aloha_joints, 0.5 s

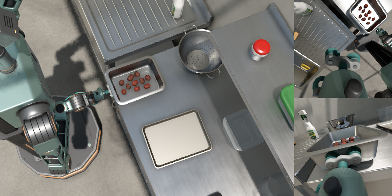R joints -6 18 114 121 -69 6 -10, 412 -96 51, 100 -1 -1, -1 -100 0, 0. L joints 155 -4 16 74 12 -79 124, 576 126 468, 3 -2 -100, -88 -48 -2, 40. Torso joints 770. Camera 273 -656 1650, 16 27 -95, 92 -40 4
[2.709, -0.073, 0.288, 1.292, 0.209, -1.372, 2.157, 1.00, -0.105, 0.309, 1.988, 2.105, -1.200, 0.108, -0.183, 0.00, 0.770]

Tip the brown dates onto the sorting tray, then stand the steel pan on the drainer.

[2.710, -0.072, 0.288, 1.294, 0.210, -1.371, 2.157, 1.00, -0.095, 0.326, 1.993, 2.163, -1.184, 0.053, -0.220, 0.00, 0.770]
